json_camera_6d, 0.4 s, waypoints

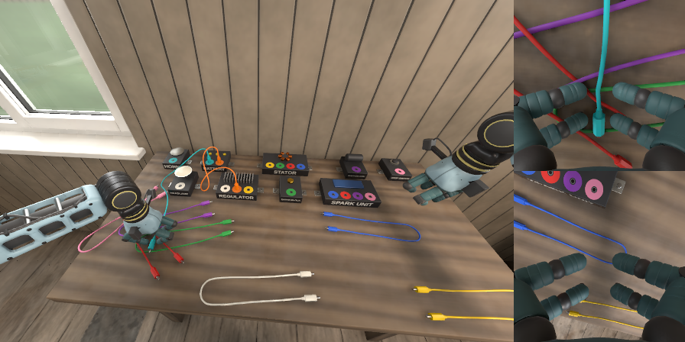R 412 67 489, -5 61 79, 96 -18 20, 22, tips 19 -19 109, 19 20 109, -19 19 109, -19 -19 109. L -295 199 571, 0 71 71, 100 -2 2, 22, tips 19 19 109, 19 -19 108, -19 -20 109, -19 19 109. Base. Camera 527, 0 -74 -68
{"right": {"position": [0.412, 0.067, 0.489], "rotation": [-0.261, -0.773, 0.578, 0.964, -0.177, 0.198], "gripper": 0.022, "thumb": [0.019, -0.019, 0.109], "index": [0.019, 0.020, 0.109], "middle": [-0.019, 0.019, 0.109], "ring": [-0.019, -0.019, 0.109]}, "left": {"position": [-0.295, 0.199, 0.571], "rotation": [-0.031, -0.708, 0.706, 1.000, -0.023, 0.021], "gripper": 0.022, "thumb": [0.019, 0.019, 0.109], "index": [0.019, -0.019, 0.108], "middle": [-0.019, -0.020, 0.109], "ring": [-0.019, 0.019, 0.109]}, "base": [0.000, 0.000, 0.000]}

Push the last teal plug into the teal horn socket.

{"right": {"position": [0.412, 0.067, 0.489], "rotation": [-0.261, -0.773, 0.578, 0.964, -0.177, 0.198], "gripper": 0.023, "thumb": [0.019, -0.020, 0.109], "index": [0.019, 0.019, 0.109], "middle": [-0.019, 0.019, 0.109], "ring": [-0.019, -0.019, 0.109]}, "left": {"position": [-0.295, 0.205, 0.576], "rotation": [-0.032, -0.703, 0.711, 0.999, -0.022, 0.023], "gripper": 0.021, "thumb": [0.019, 0.020, 0.109], "index": [0.019, -0.019, 0.111], "middle": [-0.019, -0.019, 0.109], "ring": [-0.019, 0.019, 0.109]}, "base": [0.000, 0.000, 0.000]}
